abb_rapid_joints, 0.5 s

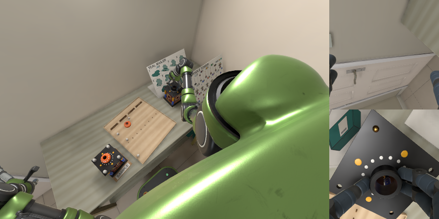R joints 40 31 72 38 -93 107, 571 -545 163, -2 -2 -100, -78 -63 3, 36, tips 0 -26 145, 12 27 146, -12 27 147. L joints 25 0 130 0 -109 -1, 524 426 301, 80 37 -47, -43 -20 -88, 126, tips 0 75 145, 12 -74 147, -12 -74 147. Torso joints 689. Base. Head -40 57. Camera 88 -46 901, 42 -34 -84, -64 -77 0
T_ROB_R: MoveAbsJ [39.7,31.3,71.6,37.5,-93.0,106.8], vmax, fine, tool0;
T_ROB_R: g_MoveTo 35.8;
T_ROB_R: Set_thumb [0.0,-26.0,144.8];
T_ROB_R: Set_index [11.5,26.9,146.2];
T_ROB_R: Set_middle [-11.5,27.0,146.9];
T_ROB_L: MoveAbsJ [25.3,0.1,130.3,0.3,-108.6,-0.5], vmax, fine, tool0;
T_ROB_L: g_MoveTo 126.1;
T_ROB_L: Set_thumb [0.0,75.2,145.4];
T_ROB_L: Set_index [11.5,-74.1,146.5];
T_ROB_L: Set_middle [-11.5,-74.1,146.5];
Set_torso [689.0];
Set_base [0.0,0.0,0.0];
Set_head [-39.5,57.3];

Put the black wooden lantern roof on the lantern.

T_ROB_R: MoveAbsJ [39.1,31.8,70.1,36.4,-93.1,106.4], vmax, fine, tool0;
T_ROB_R: g_MoveTo 20.8;
T_ROB_R: Set_thumb [0.0,-13.4,140.7];
T_ROB_R: Set_index [11.5,17.3,143.7];
T_ROB_R: Set_middle [-11.5,15.1,143.9];
Set_base [-0.1,0.0,0.0];
Set_head [-39.4,57.1];
